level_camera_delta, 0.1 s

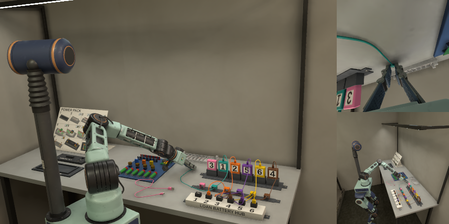R 82 771 1706, 56 64 53, -69 0 73, 14. Base. Camera 1644, -2 26 97, 100 6 0

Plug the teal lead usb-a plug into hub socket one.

R499502501500500501486
